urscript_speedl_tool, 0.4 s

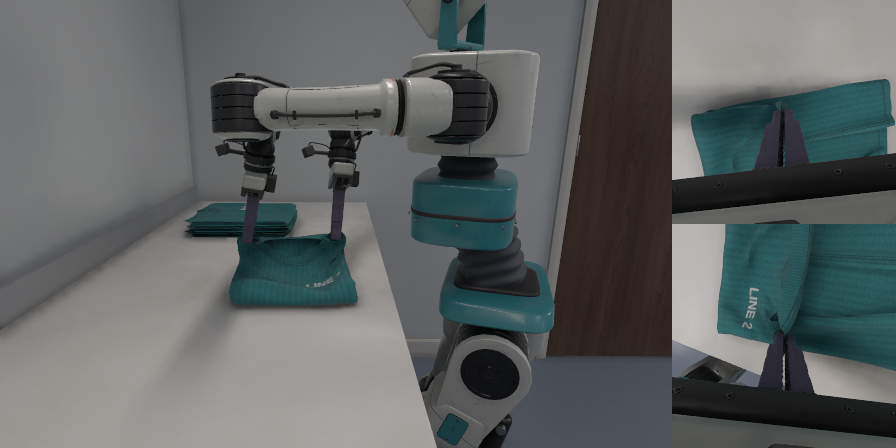R 1 293 991, -7 95 -30, -9 29 95, 4. L -207 293 974, -20 98 10, -6 -11 99, 4. Base. Camera 399, 0 26 97, 100 -1 0

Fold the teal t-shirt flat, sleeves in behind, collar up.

speedl(in_tool([-0.002, 0.109, -0.027, 0.10, 0.06, -0.03]), a=5) # right
rq_move(249) # right
speedl(in_tool([-0.004, 0.106, 0.020, -0.05, 0.12, 0.02]), a=5) # left
rq_move(253) # left
set_base([0.000, 0.000, 0.000])
